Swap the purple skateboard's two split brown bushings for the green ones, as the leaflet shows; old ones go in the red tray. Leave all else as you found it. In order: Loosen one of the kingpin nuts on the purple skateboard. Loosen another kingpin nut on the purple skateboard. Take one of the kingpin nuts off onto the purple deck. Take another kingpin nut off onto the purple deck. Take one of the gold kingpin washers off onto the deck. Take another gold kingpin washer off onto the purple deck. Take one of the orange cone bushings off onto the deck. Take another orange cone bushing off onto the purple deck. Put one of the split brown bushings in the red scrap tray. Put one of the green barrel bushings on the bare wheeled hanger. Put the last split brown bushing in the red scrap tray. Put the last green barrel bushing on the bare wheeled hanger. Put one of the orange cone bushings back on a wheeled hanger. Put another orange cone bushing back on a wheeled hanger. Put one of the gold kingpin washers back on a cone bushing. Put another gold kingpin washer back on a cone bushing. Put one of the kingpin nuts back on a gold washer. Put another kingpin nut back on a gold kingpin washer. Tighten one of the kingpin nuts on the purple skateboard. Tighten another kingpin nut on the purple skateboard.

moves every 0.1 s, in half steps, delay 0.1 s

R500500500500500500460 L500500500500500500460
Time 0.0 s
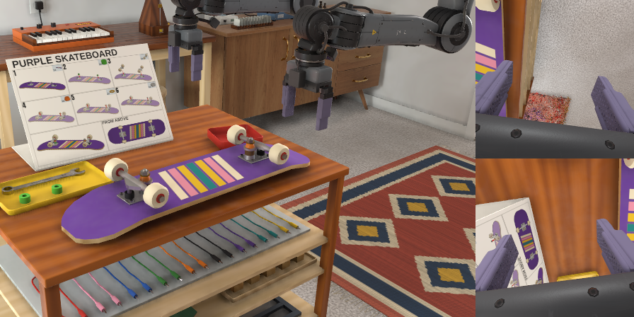C524 R468616644500600500564500423094e548566687 L542615558500600500564500423094e625566593

R512500495500510500460 L506502496500522500460
R531502489500526500460 L515504489500554500460
R559506481500548500460 L523504482500576500500
R580506473500568500460 L525506482500584500500
R592508471500580500471 L525506482500586500460
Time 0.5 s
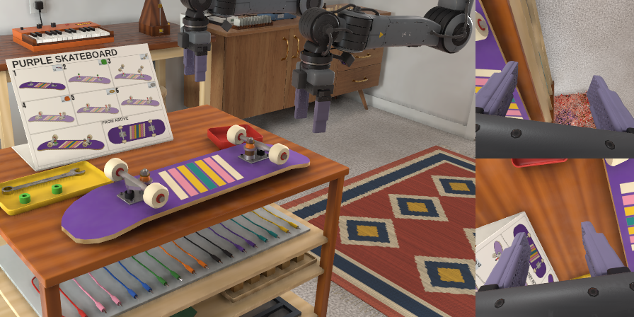C524 R480616640500600500534500406047e554567692 L546616554500600500517500401069e626567596

R596508468500584500500 L524506480500586500463
R598508466500586500500 L524506480500586500500
R598506466500586498500 L522506480500586500500
R600506466498586498500 L525506482500586500500
R600508466498586500500 L524506480500586500500
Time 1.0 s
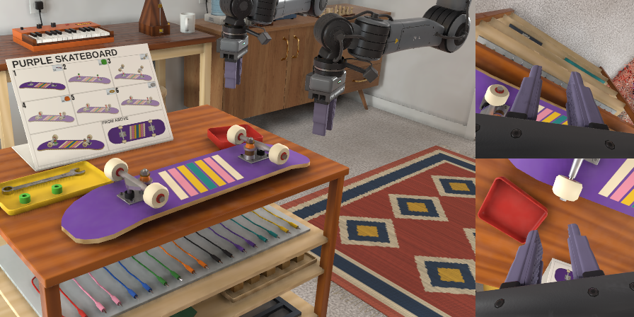C524 R507618631500600500454500411032e558567703 L553617549500600500438500421032e626567598

R600508466500586500500 L525506482500588500500
R598506466500586498500 L522506480500588500500
R598506466500586498500 L522506480500586500500
R600508466500586500500 L524504480500586500500
R598508466500584500500 L524504480500586500500
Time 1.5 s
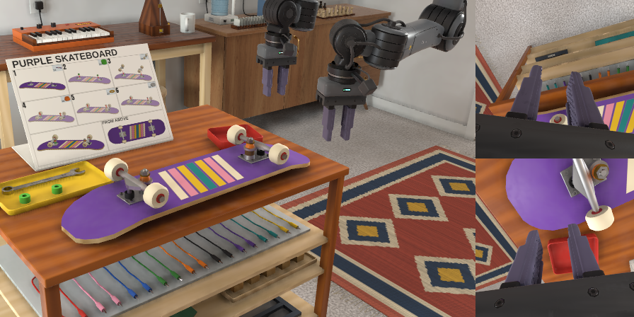C524 R532620623500600500406500466032e552566706 L559619544500600500401500485032e623566598

R594506468500582498500 L524506480498586500500
R582504471500570498500 L524506480498586500500
R561504479500554500500 L524506480500586498500e500500494
R535502487500532500500 L523506482500586498500e508502497
R514502497500512498500 L525506482500586500500e510502497
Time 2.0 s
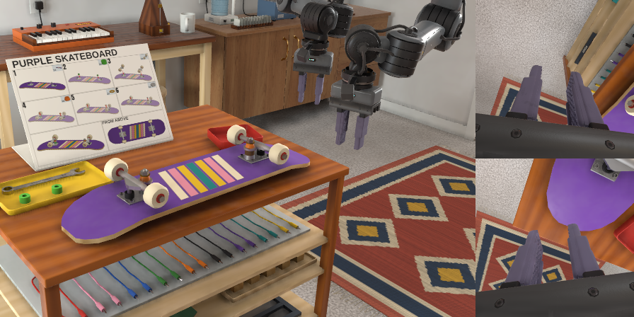C524 R554622615499600500405499531032e546567696 L566621538500600500428500570032e622566597

R502500500 L523506482500586500500e504500494
L523506482500582500500e502498494
L515502487500560500500e502498496
L508500495500526500500
R500500500
